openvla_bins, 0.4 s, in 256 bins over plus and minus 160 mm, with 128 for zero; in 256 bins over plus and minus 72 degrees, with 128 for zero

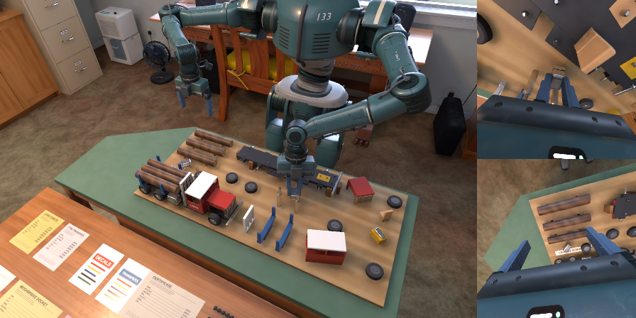R -155 -187 1154, 6 72 69, 87 30 -39, 110. L 179 104 1014, 4 87 48, 100 0 -9, 21. Base. Camera 845, -6 -72 -69

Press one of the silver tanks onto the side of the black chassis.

128 128 128 128 128 128 255 109 82 123 125 90 91 21 128 128 128
